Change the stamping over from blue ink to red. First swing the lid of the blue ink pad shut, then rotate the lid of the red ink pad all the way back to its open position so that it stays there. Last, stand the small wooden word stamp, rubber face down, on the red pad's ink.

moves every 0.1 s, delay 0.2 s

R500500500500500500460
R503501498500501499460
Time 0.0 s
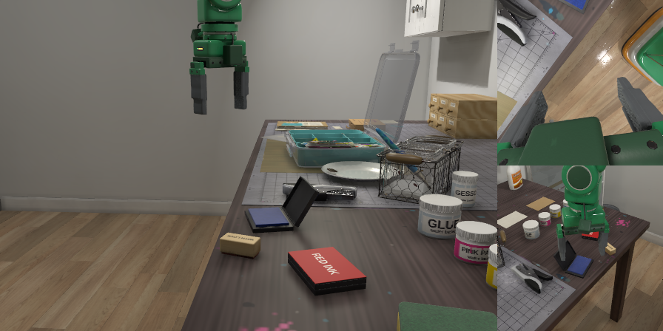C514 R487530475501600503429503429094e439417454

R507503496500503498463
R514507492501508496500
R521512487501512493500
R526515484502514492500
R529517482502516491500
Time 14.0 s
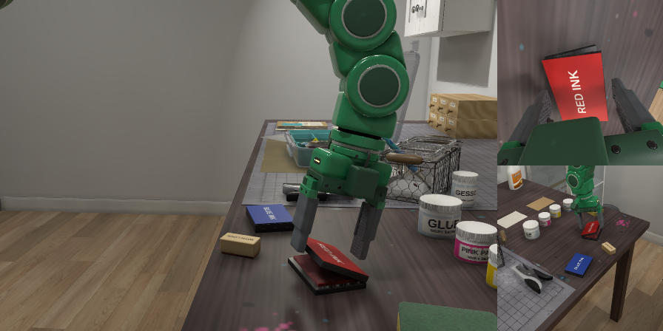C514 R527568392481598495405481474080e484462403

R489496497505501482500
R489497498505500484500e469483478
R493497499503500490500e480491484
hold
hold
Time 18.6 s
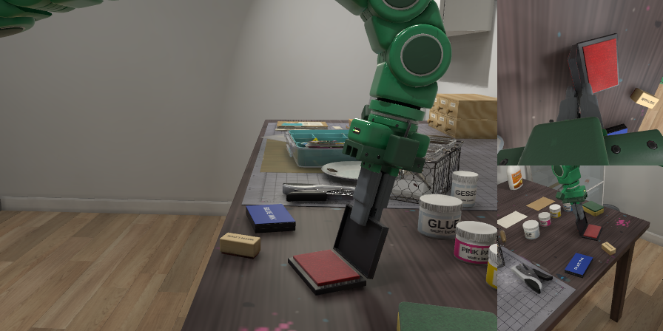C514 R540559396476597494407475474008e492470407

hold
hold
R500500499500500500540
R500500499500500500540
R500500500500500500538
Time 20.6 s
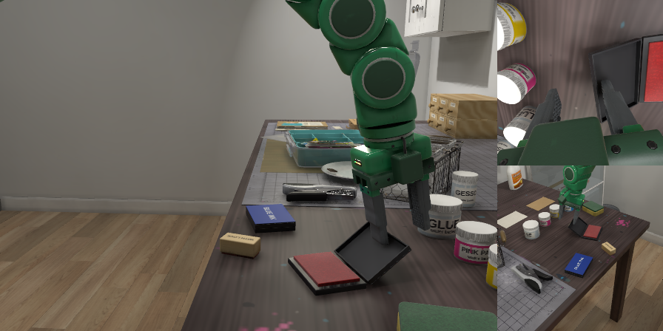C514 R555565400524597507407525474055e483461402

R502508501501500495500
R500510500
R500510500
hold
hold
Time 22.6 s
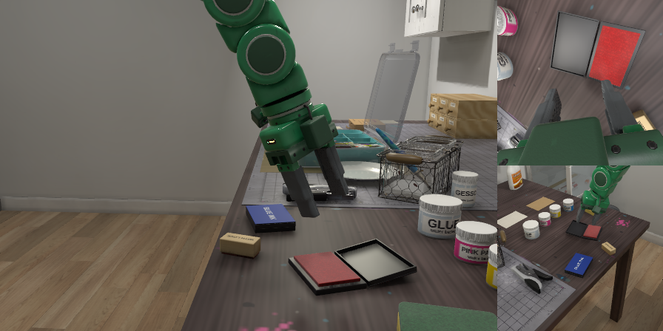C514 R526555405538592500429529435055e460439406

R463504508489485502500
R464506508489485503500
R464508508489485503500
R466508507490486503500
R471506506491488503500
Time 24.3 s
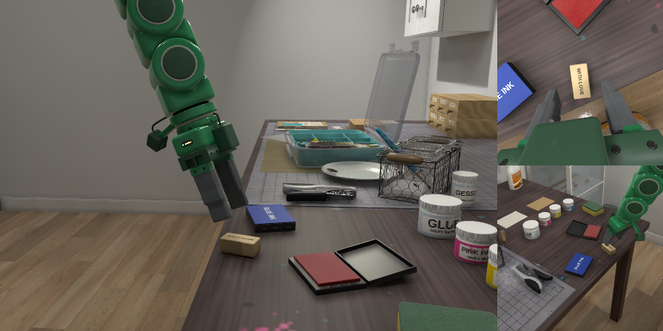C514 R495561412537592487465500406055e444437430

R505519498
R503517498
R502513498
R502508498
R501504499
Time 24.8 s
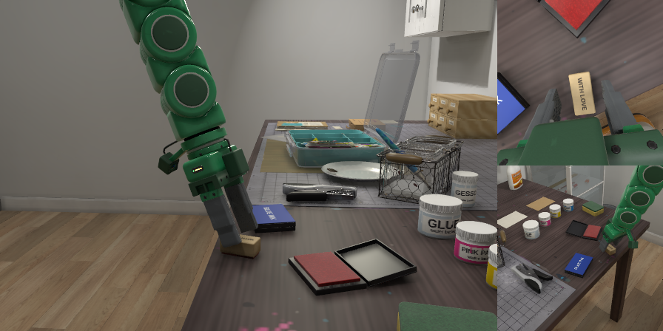C514 R498569411536592486463500407055e451445431

hold
hold
hold
R500500500500500500467
hold
hold
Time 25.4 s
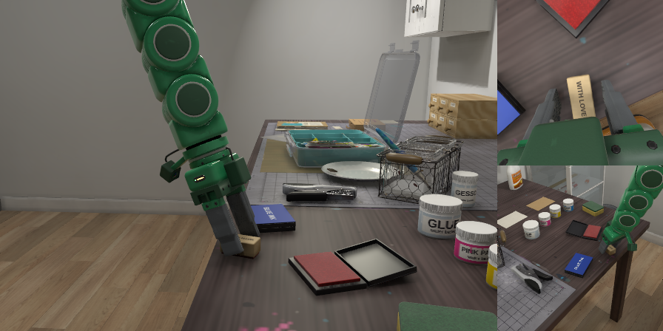C514 R499573411536592486463500407055e452447431

hold
hold
hold
R499495500500500500494
R499489500
R501482499500502500500
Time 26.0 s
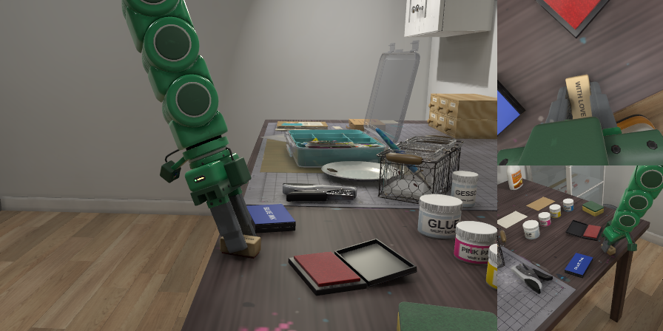C514 R499573411536592486463500407027e452447431

R504475498500504500500
R509475495500506501500
R515481492500510501500
R519487490500514501500
R523492488500517501500
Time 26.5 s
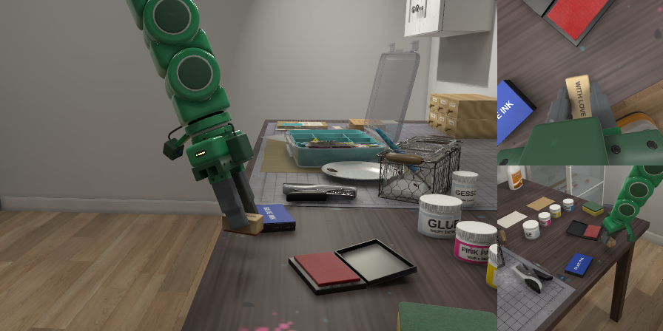C514 R501563409535592484458500409027e449439430

R523497486500518500500
R524499487500518499500
R524501487500518499500
R525503486499518499500
R523507486499517499500
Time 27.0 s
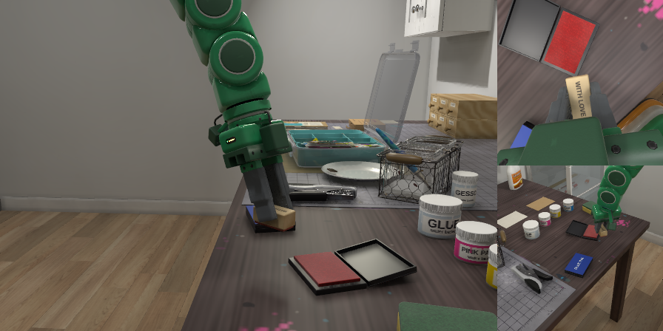C514 R511559403528593476435500424027e456441432

R521508488498516498500
R518506491499513498500
R511506493499508499500
R506503495499504499500
R502501498
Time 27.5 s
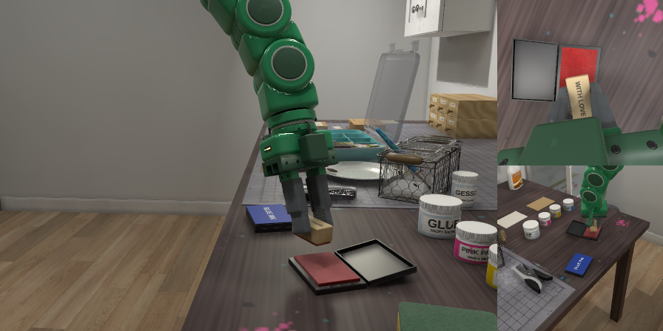C514 R524562397519592466413499450027e465452431

hold
hold
hold
R501503498
R502508495
R503512494
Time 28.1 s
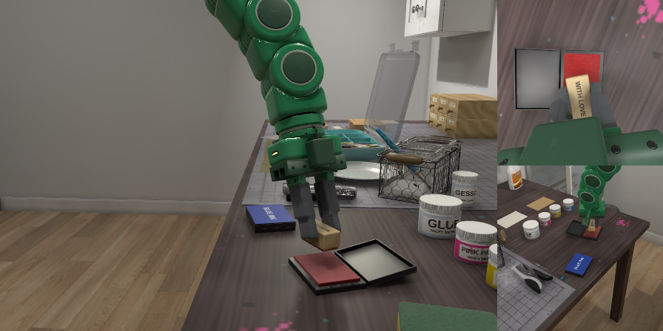C514 R526563395518592465412500453027e466454430

R504513494
R503511496
R501507499
R500504500
hold
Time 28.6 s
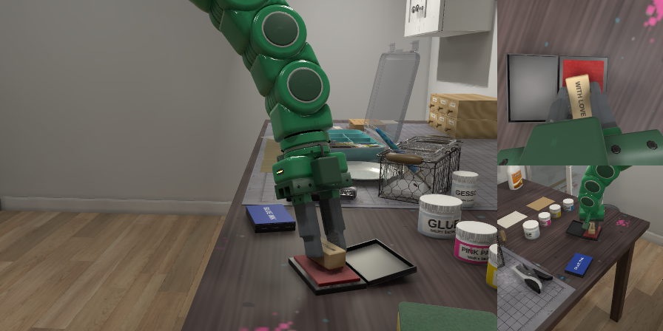C514 R527569393518592465412500453027e468459427

R500501500500501500500
hold
hold
R499501500500500500529
hold
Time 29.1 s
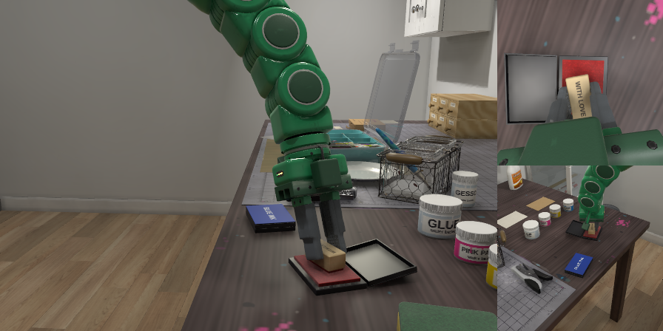C514 R527570393518592465411500454027e468459427

R500501500
hold
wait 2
R500499501
R499494502
R497487504
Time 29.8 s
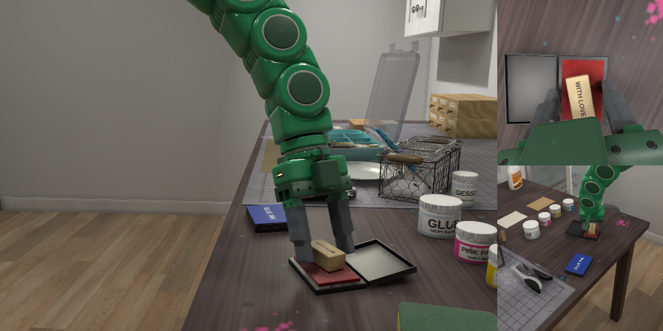C514 R527570393518592465411500454056e468459427

R493477507
R489468508
R484461506
R479460504
R478461503
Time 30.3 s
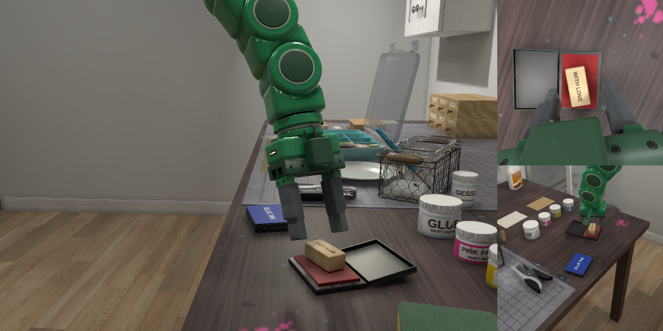C514 R525561396519592466411501454056e464451431

R481463502
R484474501
R490483501
R495492500
hold
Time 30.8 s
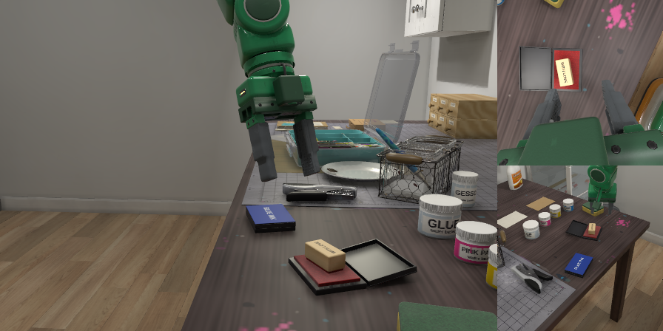C514 R515542397519592465411501453056e453435435

hold
hold
hold
hold
hold
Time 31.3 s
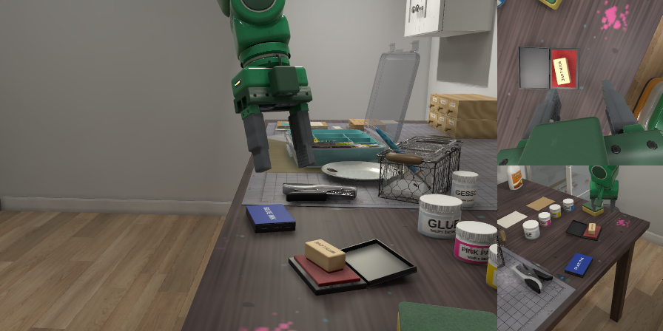C514 R514540397518592465411500454056e452433436

hold
hold
hold
hold
hold
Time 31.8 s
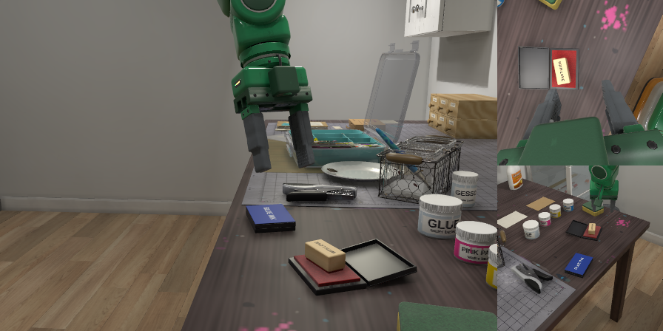C514 R513540397518592465411500454056e452433435

done
